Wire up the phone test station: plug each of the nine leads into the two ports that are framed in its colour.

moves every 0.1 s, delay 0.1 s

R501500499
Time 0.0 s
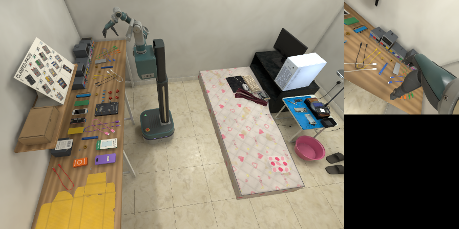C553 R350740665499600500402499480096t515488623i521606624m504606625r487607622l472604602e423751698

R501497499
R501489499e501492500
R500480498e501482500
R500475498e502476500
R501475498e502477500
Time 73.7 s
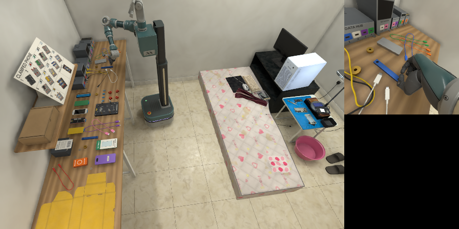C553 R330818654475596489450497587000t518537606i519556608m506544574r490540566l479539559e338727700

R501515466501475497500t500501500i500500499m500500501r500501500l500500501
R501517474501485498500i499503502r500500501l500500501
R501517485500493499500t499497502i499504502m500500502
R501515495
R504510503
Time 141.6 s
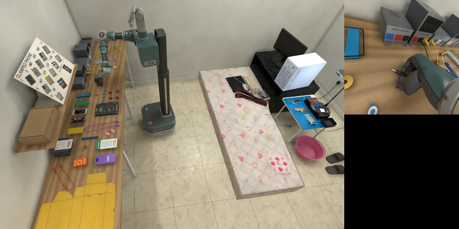C553 R313828589487597481414498551002t518534606i518558608m506544574r490540566l479539560e340734651

Rt500498500i500499500
Rt501504498i501495497m500500498r500500499l500500499
Rt501510495i502491494m500500497r500500497l500500497
Rt502514493i503487492m500500497l501500497
Rm500500497r500500497
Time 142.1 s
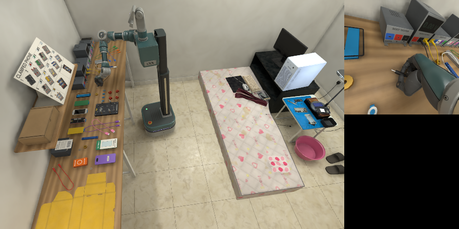C553 R313829589487597481414498551000t518536605i519555606m507544572r490540563l479539557e340735651

Rt501514493i502487493m500500497r500500497l501501497
Rm500500497
Rm500500497r500500497l500500498
Rm500500497r500500497l500500498
Rt502517490i502484490m500500497l500500498
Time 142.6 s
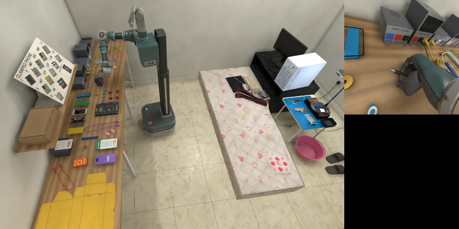C553 R313829589487597481414498551000t518536605i520555607m507544567r491540559l479539554e340734651

R501499500t503524483i504478483m500500497r499501498l500501498
R501496500t504525482i505477482
R502489500t504525483i505477483m500501498r500501498l500501499
R503481502500501500500t503521487i505480487m500501498r500501498l500501498
R506474508500503500500t502517491i504484490m500500497r500501497
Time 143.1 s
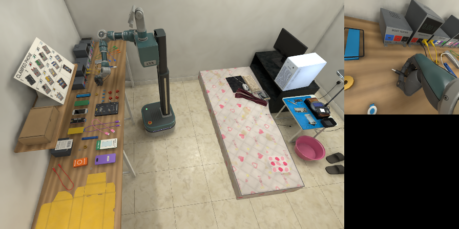C553 R313825589487597482414499552000t518537605i519555608m507545563r490541557l479541551e340732653

R510470516500506500500t502513493i503487492m500501498
R515467528500510500500t501513493r500501499l500501499
R520466537501514500500t502514492m500501500r500502500l500501500e507479529
R523465542501516500500t502517489i504484489m500500501e509477532
R523465543500518500500t502520487i504482487
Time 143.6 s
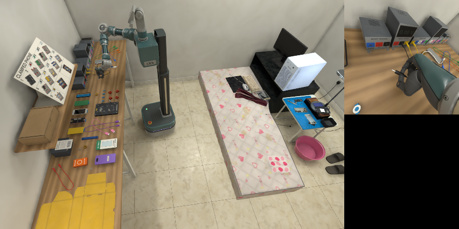C553 R321808604484597484426498567000t518536606i519555608m507545562r490543555l478542550e343722665

R519467541500519500500t503522485i505480484
R514473535501519500500t504524483i506478482
R503485520501518500500t504526480i506476479
R491499505500518500500t504526481
R477516488500519500500
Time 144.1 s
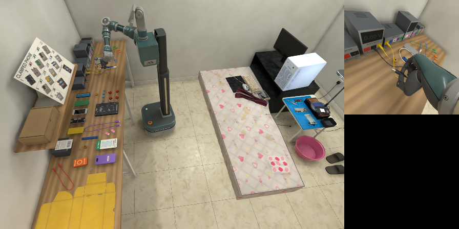C553 R325798618479597490451498587000t518537605i519555608m507545562r490543555l478542550e347718674

R467528477500519500500t503523484i505478483
R462535470500518500500t502519488i504481487m500501499r499501499l500500499
R461536469500517500500t501515491i503485490
R465533472500515500500t502518489i504482488
R470528476500511501500t502520487i504480485m500499501r500499500l500500501
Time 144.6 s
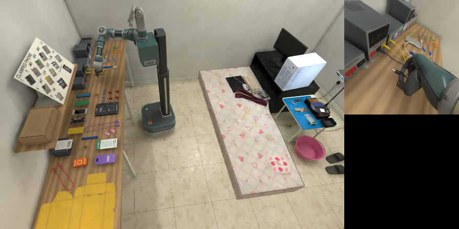C553 R306814606477597497480498598000t518536606i519555608m507546561r490544555l478542549e340731651

R479520482500507501500t503523484i505478482r500499501
R486512489500504501500t504525482i506476480
R494505495t504526481i506475479
Rt503523484i505478482l501500500
R501499499t502519488i504481486m500501498r500501498l500500499
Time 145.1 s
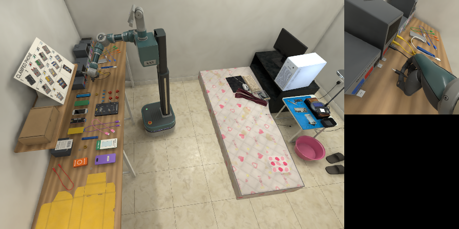C553 R299821601477597499487498599000t518537606i519555608m507545562r490543556l478542550e340736642

Rt501515491i503485489
Rt501512493i503487492m500500499r500501499
Rl501500501
hold
Rm500500501r500500501
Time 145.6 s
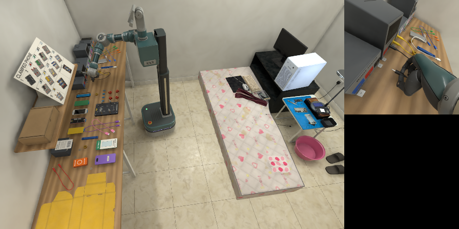C553 R299821601476597499487498599000t518536606i519555608m507546562r490544555l478542550e340736642

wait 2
R493500499499499500500
R484501498499498500500
R477501497500498500500
R477500496500498500500
R481499497
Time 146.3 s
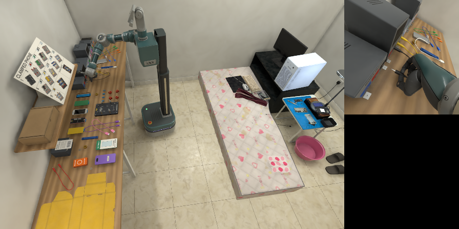C553 R292821600477597498485498599000t518536606i519555608m507546562r490544555l478542550e340737639

R488499498500500501500
R493499498500502501500
R495499498500503500500
R497499499500503500500
Rt502514492i503486490m500500501r500499500
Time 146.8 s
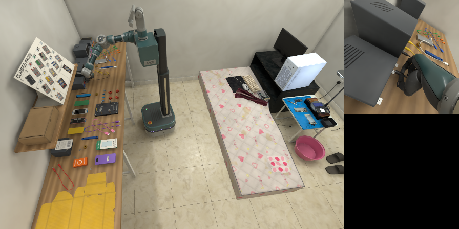C553 R286821599477597499487498599000t517536606i519555608m507546562r490544555l478542550e340738636

Rt503517490i504483488
Rt503520488i504481486
Rt504523484i505478482
Rt504525482i506476479
Rt505526481i506475478
hold
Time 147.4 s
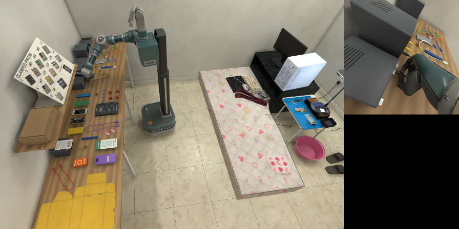C553 R286821599477597499488498599000t517536606i519555608m507546563r490543556l478542550e340738636

hold
R498499500
R495499499500502500500
R494498499500504500500
R494498499500505501500
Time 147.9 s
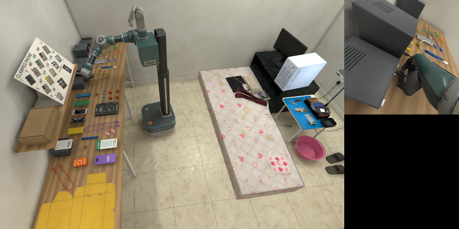C553 R285821599477597499490499599000t517537606i519555608m507546563r490543556l478542550e340739634

R492498499500505501500
R491498499500505501500
hold
hold
hold
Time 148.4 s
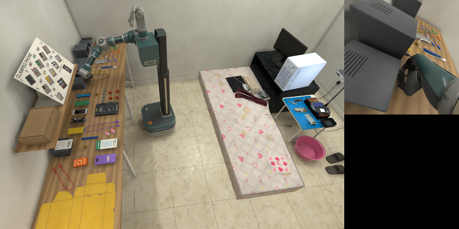C553 R283821599477597500496498600000t516537606i519555608m507546563r490543556l478542550e341740631

R498499500t503514492i503485491
R499499500t500501500i500499500
R500499500t500499500i500501500
R501500499t500498500i500501500
Rt501498500i500501500
Rt501497500i500502500
Rt501496500i500504499
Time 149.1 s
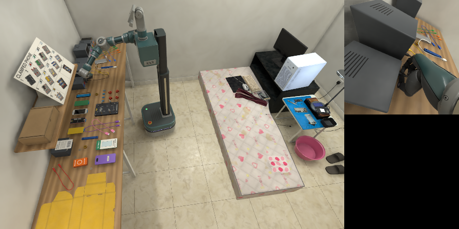C553 R283821599476597500496499600003t516534606i518558609m507546563r490543556l478542550e341740632

Rt500497500
Rt500499500i499503499m500500501r500500501l500499501
R502499500t500501500m500499505r500498504l500498503
R502497500t501499500i499503500m500498507r500499504l501497504
R503494500m500498507r500498506l501499504
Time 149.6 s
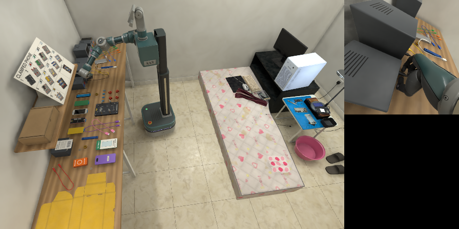C553 R283821598476597500496498600007t516531606i518563608m507544567r490542559l478540553e341740632

R506489500m500500506r500500504
R511482501t501499501m500500504r500500504l500500502
R517476507m500500503r500500502l500500502
R522472515r500500502
R524473527501500501500r500500502l501500502
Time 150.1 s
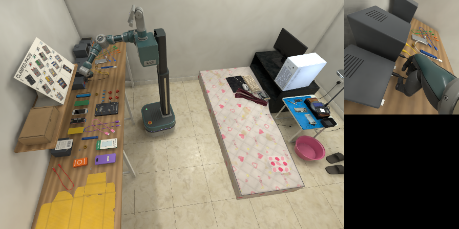C553 R288813600476597500496499600010t518530607i518564608m507543573r490541564l478540557e339733641

R524476539501500502500
R522483548501502502500r500499501
R519489551500505502500r500499501l500500501
R516495547500511501500
R512497540500518500500
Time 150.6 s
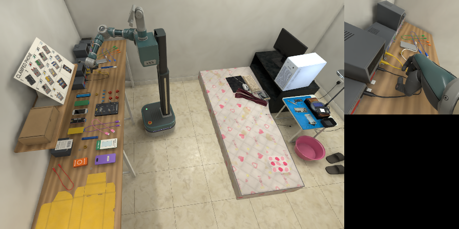C553 R299804622473596502500498600010t518529607i518564608m507543574r490540566l479540559e343726665

R510499531500525498500l500499501e504502514
R508500523499530497500e501504505
R507500519498533497500e499501500
R506500518498535497500e499499500
R506499519498535497500e500501502
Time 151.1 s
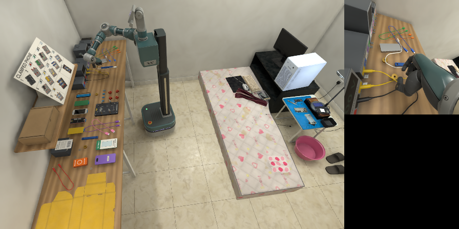C553 R304804637479597512547499588010t518529607i518564608m507543574r490540566l478539560e344726669

R506500519498535497500e503506507
R506499519497534498500e504508511
R506499519497534498500e504507511
R506499519496535498500
R506499519496535499500
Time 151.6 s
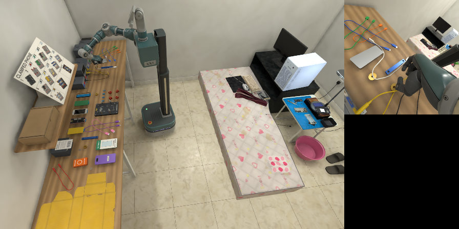C553 R307804648493598516592500539010t518529607i518564608m507543574r490540566l478539560e346729674

R506500519497534499500
R506499519497534499500
R506499519497535500500
R506499520498535500500
R505499520500534499500
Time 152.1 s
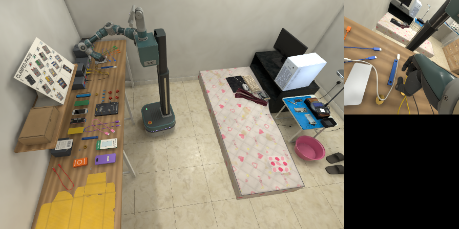C553 R310804657502599513599500484010t518529607i518564608m507543574r490540566l478539560e353731686

R506499520501534498500
R506499519503534497500
R506499520504534497500
R506499520504534496500
R506500520503534496500
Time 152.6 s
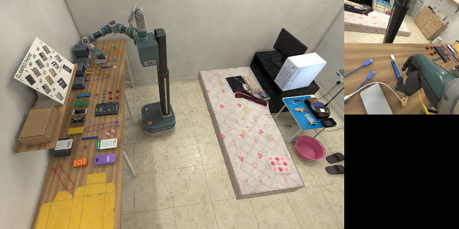C553 R313804667514598513572499431010t518529607i518564608m507543574r490540566l478539560e361733696

R506500520502534496500
R506501520502534495500
R506503519501534495500
R506507518499534495500
R506510516498534495500
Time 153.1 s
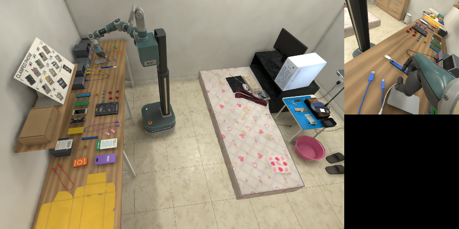C553 R316805677528596504519499402010t518529607i518564608m507543574r490540566l478539560e372733706

R506513516497534494500
R506514515496534495500
R506515516496534495500
R506516516497530496500
R506516516498524496500
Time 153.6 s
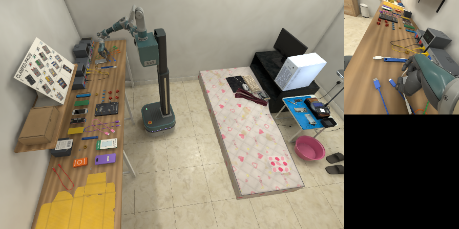C553 R319812684532593480460494409010t518529607i518565608m507543574r490540566l478539560e384734714

R505515513498517497500
R505512511499510498500
R504508506499505500500
hold
R502500500500500500500
